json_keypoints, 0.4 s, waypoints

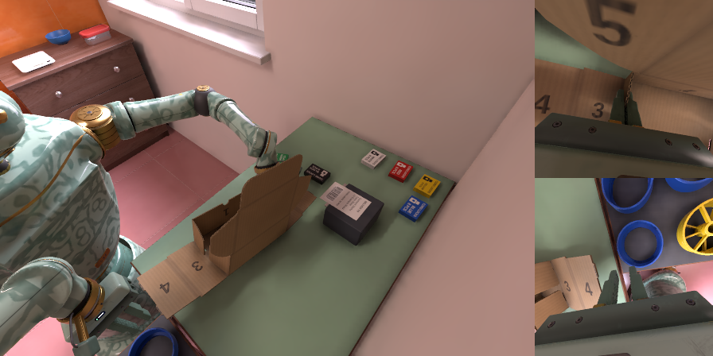R 453 -138 99, 28 9 -96, -44 -87 -21, 20. L 650 212 36, 29 -44 -85, -44 -85 29, 2. Base. Camera 775 -197 686, -22 62 -75, 96 27 -6
{"right": {"points": [419.0, -148.6, 214.0, 461.4, -120.0, 103.6, 443.8, -155.0, 95.1]}, "left": {"points": [614.4, 265.3, 137.2, 644.7, 202.6, 38.8, 654.4, 221.4, 32.4]}, "base": [0.0, 0.0, 0.000]}

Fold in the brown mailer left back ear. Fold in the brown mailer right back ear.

{"right": {"points": [419.4, -148.7, 214.1, 461.7, -120.2, 103.6, 444.1, -155.2, 95.1]}, "left": {"points": [618.7, 275.4, 133.5, 647.1, 205.8, 39.4, 655.6, 222.2, 31.9]}}
